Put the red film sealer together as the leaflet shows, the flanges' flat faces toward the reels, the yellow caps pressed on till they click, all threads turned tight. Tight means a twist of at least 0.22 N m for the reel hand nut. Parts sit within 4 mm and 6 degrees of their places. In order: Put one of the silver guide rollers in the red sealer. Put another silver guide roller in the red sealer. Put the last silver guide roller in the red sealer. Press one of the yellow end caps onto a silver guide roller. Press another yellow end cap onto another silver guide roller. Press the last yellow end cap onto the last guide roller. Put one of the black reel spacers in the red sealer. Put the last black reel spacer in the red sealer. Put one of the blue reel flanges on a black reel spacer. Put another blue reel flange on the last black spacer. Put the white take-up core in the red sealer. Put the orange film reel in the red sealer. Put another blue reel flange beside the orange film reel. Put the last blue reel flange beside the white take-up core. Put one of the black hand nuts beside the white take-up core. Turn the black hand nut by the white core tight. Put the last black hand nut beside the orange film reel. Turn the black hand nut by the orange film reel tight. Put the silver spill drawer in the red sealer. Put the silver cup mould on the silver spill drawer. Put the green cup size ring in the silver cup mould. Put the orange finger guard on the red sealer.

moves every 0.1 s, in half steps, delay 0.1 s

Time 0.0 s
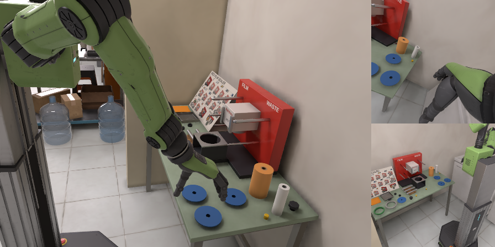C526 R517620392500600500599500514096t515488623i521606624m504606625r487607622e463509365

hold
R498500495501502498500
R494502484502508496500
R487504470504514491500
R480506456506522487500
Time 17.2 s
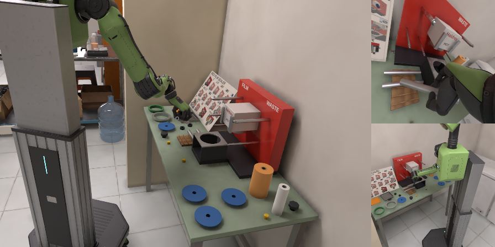C526 R507656572502600501591499460005t519532606i518560608m506545562r490543556e468590510

hold
R499498502
R500498500500504500500
R503502499498518499500
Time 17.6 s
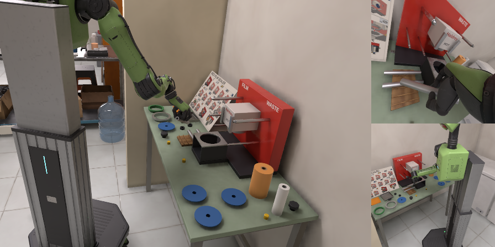C526 R507656572502600501591499459006t519532607i518560608m506545562r490543556e468590511

R508508497496532498500
R525514498495542498500
R539518500494550495500
R549518503494552493500
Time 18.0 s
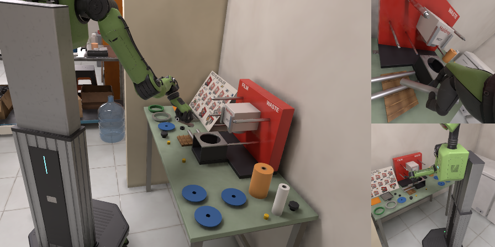C526 R512659571504600497575495434006t519532607i518561609m506545562r490543556e467593522

R554516502494552493500
R551512499493552492500
R547508497494550495500
R536504494494542495500
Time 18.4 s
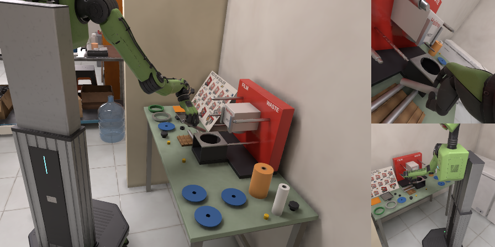C526 R523662571505599490543489411006t519532607i518561609m506545562r490543556e470592541

R523500493495532496500
R512498492496520498500
R505498494498510499500t499508495i502490494
R502498496
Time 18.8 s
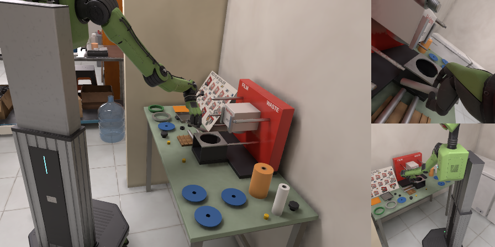C526 R526663570505599486527486405006t519532607i518561609m506545562r490543556e472589550

hold
R500498500500500500500
hold
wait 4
R495502498504500491500
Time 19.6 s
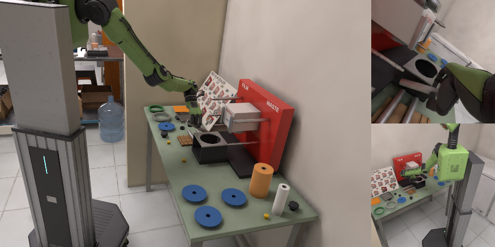C526 R527662570505599486527485405006t519532607i519561609m506545562r490543556e472589550

R491504491508500482500
R489506486513498477500
R489506486518498475500
R488504488520498474500
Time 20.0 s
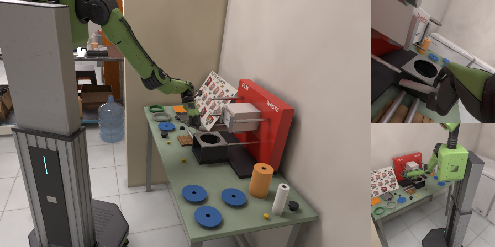C526 R525664568518598493526489404006t519532607i519561609m506545562r490543556e470593538

R489504491524498476500
R489502495526498477500
R490500498527498479500
R491498500528498482500
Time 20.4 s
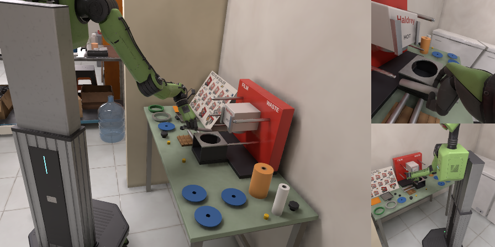C526 R524664567536593511526502403006t519532607i519561609m506545562r490543556e468593524

R492496503528498486500
R494494504523498488500
R496494505517500492500
R496498505511500496500
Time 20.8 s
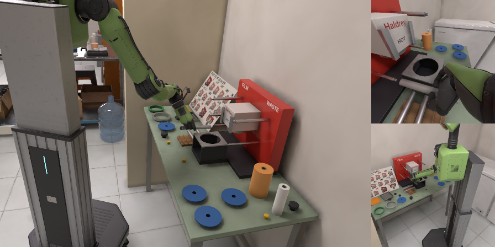C526 R523663568545585529528517406006t519532607i519561609m506545562r490543556e468592516

R497500503505500498500
R497498501503500499500
hold
hold
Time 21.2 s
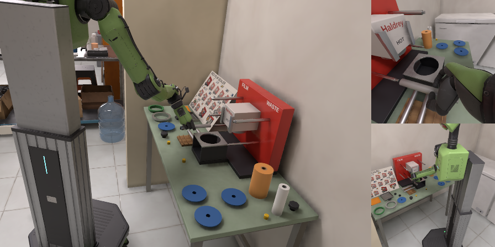C526 R522662569546583532528520406006t519532607i519561609m506545562r490543556e468591515

R500500500
hold
hold
Rt499507496i502489493
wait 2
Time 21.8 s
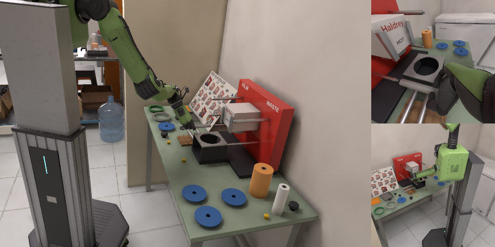C526 R522662569546583532528520406006t519531607i519561608m506545562r490543556e468591515

hold
R502500501
R504500500
R506498501501498498500
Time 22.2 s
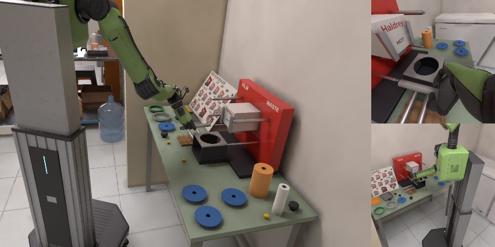C526 R523662569546583532528520406007t518531607i520560608m506545562r490543556e468591515

R506498501
R506500501
R507498503
R507498503498502499500
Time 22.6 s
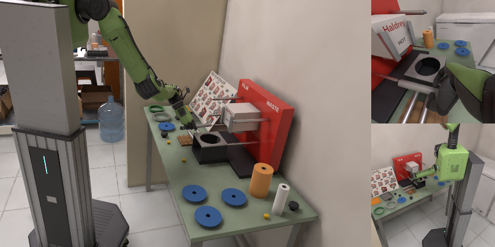C526 R524662569546583533529520407007t518531607i520560608m506545562r490543556e468591516

R508498501
R508500501
R508500501t500509495
R507498503
